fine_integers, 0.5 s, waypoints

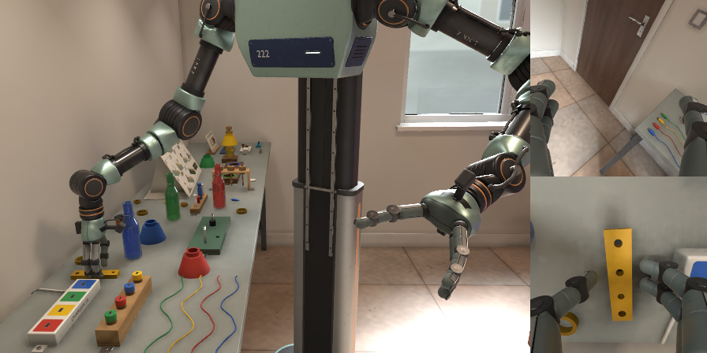R 423 -422 29, -1 0 -100, 83 55 -1, 44, tips 0 -31 146, 12 30 147, -12 31 147. L 468 382 300, 88 -37 -29, -28 -91 32, 126, tips 0 75 145, 12 -74 147, -12 -74 147. Base. Camera 1033 515 577, -80 -52 -28, -54 84 -2
42337,-42166,2860,-14851,-27645,84,4394,0,-3053,14585,1152,3036,14675,-1151,3065,14665,46792,38226,30010,22303,-714,15378,12610,0,7515,14544,1151,-7408,14653,-1152,-7408,14653,0,0,0

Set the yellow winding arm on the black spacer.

42293,-42121,1766,-14889,-27713,-27,2434,0,-1899,14582,1152,2102,14672,-1151,2131,14662,46787,38251,30019,22293,-714,15384,12610,0,7516,14543,1151,-7410,14652,-1152,-7410,14652,-22,7,-1
